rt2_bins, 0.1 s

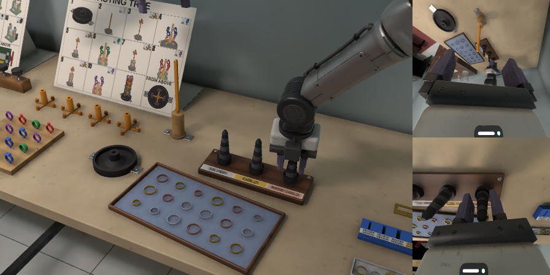R 116 -348 68, 18 1 -98, 8 -100 1, 33. L 279 13 319, -20 -18 -96, 67 -74 0, 94. Base. Camera -669 -430 670, 77 27 -57, 34 -94 0

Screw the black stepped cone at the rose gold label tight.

0 128 127 127 127 135 168 164 128 128 128 128 128 128 0 128 128 128
